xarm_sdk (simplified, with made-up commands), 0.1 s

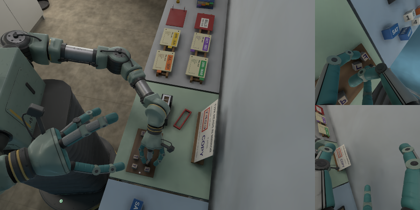R 430 -220 528, 88 43 -20, 47 -82 32, 142, tips 0 -82 147, 71 41 147, -71 41 147. L 506 -161 64, -18 -62 -77, -21 -74 64, 38, tips 0 -28 102, 23 -14 146, -23 -13 147. Camera 527 -412 959, 3 51 -86, 100 -6 0
right.set_servo_cartesian([430.3, -219.9, 528.0, 122.4, -67.8, 85.4])
right.set_gripper_position(850)
right.move_thumb(0.0, -81.8, 146.7)
right.move_index(70.7, 40.8, 146.7)
right.move_middle(-70.7, 40.8, 146.7)
left.set_servo_cartesian([506.1, -160.9, 64.3, 140.1, 0.2, -16.0])
left.set_gripper_position(230)
left.move_thumb(0.0, -28.4, 102.3)
left.move_index(23.0, -13.5, 146.4)
left.move_middle(-23.1, -13.2, 146.6)

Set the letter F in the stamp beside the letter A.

right.set_servo_cartesian([430.5, -219.8, 528.0, 122.3, -67.8, 85.5])
left.set_servo_cartesian([499.8, -169.5, 60.8, 140.1, 0.2, -16.0])
left.set_gripper_position(232)
left.move_thumb(0.0, -28.3, 102.0)
left.move_index(23.6, -13.4, 146.5)
left.move_middle(-23.1, -13.1, 146.7)
